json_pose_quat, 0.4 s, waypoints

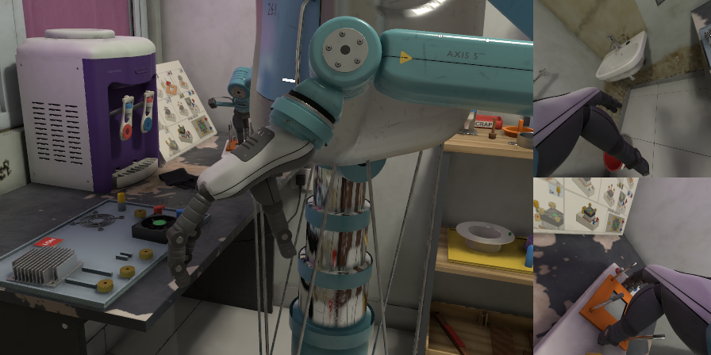R -69 -631 773, -6 2 -100, -44 -90 1, 87, tips 15 -5 124, 21 97 125, 4 98 125. L 350 340 921, 0 0 -100, -100 0 0, 96, tips 15 12 123, 21 -106 124, 4 -106 125. Base. Camera 533 788 1163, -41 -86 -31, -90 43 2
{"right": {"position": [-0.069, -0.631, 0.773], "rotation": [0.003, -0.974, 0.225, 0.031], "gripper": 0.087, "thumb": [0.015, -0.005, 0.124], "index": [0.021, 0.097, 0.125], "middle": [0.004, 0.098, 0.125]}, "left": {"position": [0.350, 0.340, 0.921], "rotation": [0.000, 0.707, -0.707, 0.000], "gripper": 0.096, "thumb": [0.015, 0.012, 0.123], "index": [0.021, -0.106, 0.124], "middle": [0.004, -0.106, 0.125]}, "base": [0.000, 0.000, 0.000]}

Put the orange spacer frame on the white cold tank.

{"right": {"gripper": 0.092, "thumb": [0.015, -0.007, 0.124], "index": [0.021, 0.099, 0.125], "middle": [0.004, 0.101, 0.125]}}
